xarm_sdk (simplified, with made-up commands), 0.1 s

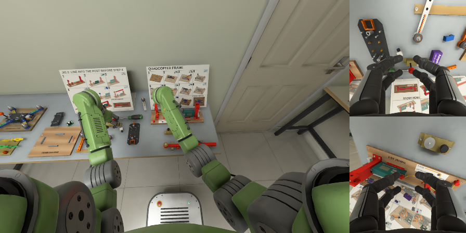R 588 -17 109, 31 -22 -93, -25 92 -31, 32, tips 18 -24 146, 18 24 147, -18 24 147, -18 -24 147. L 519 361 115, 18 6 -98, -2 100 6, 21, tips 18 19 147, 18 -18 147, -18 -19 146, -18 19 147. Base. Head -2 54. Camera 107 0 740, 59 -2 -81, -3 -100 0
right.set_servo_cartesian([588.4, -16.7, 109.5, -161.8, 12.9, -160.5])
right.set_gripper_position(216)
right.move_thumb(18.4, -24.1, 146.5)
right.move_index(18.4, 23.9, 146.6)
right.move_middle(-18.4, 24.1, 147.1)
right.move_ring(-18.4, -23.6, 146.9)
left.set_servo_cartesian([519.3, 361.1, 115.3, 176.4, 10.6, -179.8])
left.set_gripper_position(143)
left.move_thumb(18.4, 18.8, 146.9)
left.move_index(18.4, -18.4, 147.1)
left.move_middle(-18.4, -19.0, 146.5)
left.move_ring(-18.4, 19.2, 146.7)
base.move(0.0, 0.0, 0.0)
head.move(-1.7, 53.7)

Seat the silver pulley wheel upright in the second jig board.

right.set_servo_cartesian([578.4, -13.5, 110.8, -161.9, 16.5, -175.2])
right.set_gripper_position(218)
right.move_thumb(18.4, -24.2, 146.5)
right.move_index(18.4, 23.4, 146.8)
right.move_middle(-18.4, 23.8, 146.9)
right.move_ring(-18.4, -23.1, 146.8)
left.set_servo_cartesian([519.4, 360.2, 115.1, 176.3, 10.5, -179.7])
left.move_thumb(18.4, 18.1, 147.0)
left.move_index(18.4, -18.5, 147.1)
left.move_middle(-18.4, -18.7, 146.5)
left.move_ring(-18.4, 19.7, 147.0)
base.move(0.1, 0.2, 0.0)
